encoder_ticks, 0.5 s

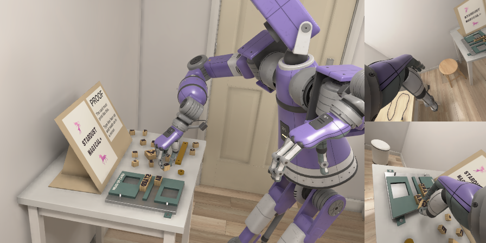R joints 72 65 -85 131 25 -59 66, 395 -171 80, -1 0 -100, 96 26 -1, 10, tips 15 29 124, 16 63 126, 7 45 63, -10 44 56. L joints 109 122 -60 141 105 -71 13, 269 359 363, 0 0 -100, -98 17 0, 96, tips 15 12 123, 21 -106 124, 4 -106 125, -13 -107 122. Torso joints 476. Base. Camera 746 892 747, -32 -86 -40, -94 32 8
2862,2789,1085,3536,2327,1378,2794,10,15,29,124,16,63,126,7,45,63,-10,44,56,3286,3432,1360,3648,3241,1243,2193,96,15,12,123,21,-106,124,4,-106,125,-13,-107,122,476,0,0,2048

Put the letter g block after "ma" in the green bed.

2821,2509,1158,3406,2252,941,3182,0,16,40,121,17,52,122,7,45,63,-10,44,55,3286,3433,1361,3649,3242,1243,2194,96,15,12,123,21,-106,124,4,-106,125,-13,-107,122,476,0,0,2048
